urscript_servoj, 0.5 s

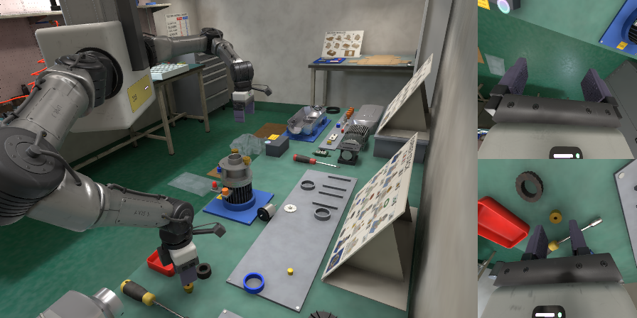R joints 70 82 -126 126 47 -50 30, 241 -403 65, 0 0 -100, 53 -85 0, 39. L joints 90 57 -109 126 79 -75 48, 400 250 232, 0 0 -100, -38 -92 0, 94. Torso joints 455. Base. Camera 430 -943 637, -5 89 -45, 100 2 -8
servoj([1.2241, 1.4263, -2.1991, 2.2036, 0.8174, -0.8783, 0.5227]) # right
rq_move(149) # right
servoj([1.5676, 1.0026, -1.8943, 2.2031, 1.3741, -1.3131, 0.8318]) # left
rq_move(0) # left
set_torso([0.455])
set_base([0.000, 0.000, 0.0000])

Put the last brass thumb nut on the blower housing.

servoj([1.1095, 1.3561, -2.1710, 2.1243, 0.7433, -0.8128, 0.6101]) # right
servoj([1.5702, 1.0032, -1.8929, 2.2049, 1.3771, -1.3152, 0.8320]) # left
set_torso([0.454])
